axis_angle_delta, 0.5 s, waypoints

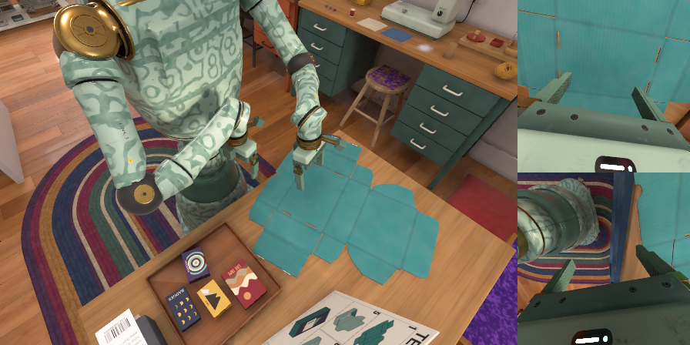R 259 -68 76, -1 1 -100, 100 0 -1, 110. L 457 37 77, 19 0 -98, 0 -100 0, 110. Base. Camera 634 -469 746, -36 49 -79, 81 59 0

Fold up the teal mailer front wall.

right position: 0.0 0.0 0.0
left position: 0.0 0.0 0.0
base: 4.5 -0.7 4.1
